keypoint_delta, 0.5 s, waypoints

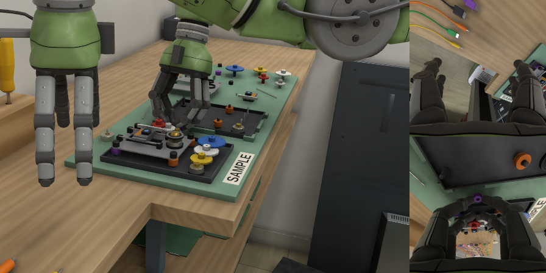R -35 334 830, -14 94 -31, 91 0 -42, 12, tips 18 -13 147, 18 15 146, -18 11 146, -18 -12 145. L -136 232 498, 0 100 0, -15 0 99, 126, tips 18 74 147, 18 -74 147, -18 -74 147, -18 74 147. Base. Camera 374, 2 40 92, 100 -6 0

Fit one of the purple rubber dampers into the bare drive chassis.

R505470501492500516462500515t500502499i500496499m500499500r500501500 L500500500 B500500500
